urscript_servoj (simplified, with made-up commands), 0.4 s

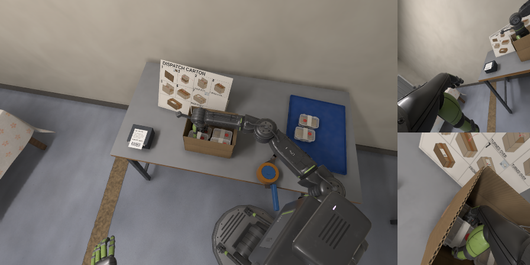R joints 91 14 -101 43 87 -84 92, 638 -157 904, -20 39 -90, 41 -80 -44, 69, tips 15 5 124, 21 90 126, 4 89 125, -12 89 122, -28 90 109. L joints 17 71 22 100 95 -72 -17, 467 443 1122, 37 -18 -91, -83 38 -42, 96, tips 15 13 123, 21 -105 124, 4 -106 125, -13 -107 122, -28 -104 102. Torso joints 400. Base. Camera 292 207 1977, 29 -32 -90, -74 -67 0
right: servoj([1.5830, 0.2439, -1.7625, 0.7429, 1.5257, -1.4593, 1.6125])
right: rq_move(71)
right: set_thumb([0.015, 0.005, 0.124])
right: set_index([0.021, 0.090, 0.126])
right: set_middle([0.004, 0.089, 0.125])
right: set_ring([-0.012, 0.089, 0.122])
right: set_little([-0.028, 0.090, 0.109])
left: servoj([0.2909, 1.2395, 0.3882, 1.7388, 1.6554, -1.2584, -0.3043])
left: rq_move(0)
left: set_thumb([0.015, 0.013, 0.123])
left: set_index([0.021, -0.105, 0.124])
left: set_middle([0.004, -0.106, 0.125])
left: set_ring([-0.013, -0.107, 0.122])
left: set_little([-0.028, -0.104, 0.102])
set_torso([0.400])
set_base([0.000, 0.000, 0.0000])

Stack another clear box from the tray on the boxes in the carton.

right: servoj([1.5719, 0.2419, -1.7236, 0.7135, 1.5679, -1.4735, 1.5784])
right: rq_move(81)
right: set_thumb([0.015, 0.007, 0.124])
right: set_index([0.021, 0.087, 0.126])
right: set_middle([0.004, 0.087, 0.125])
right: set_ring([-0.012, 0.088, 0.122])
left: set_thumb([0.015, 0.012, 0.123])
set_base([0.000, 0.000, 0.0003])
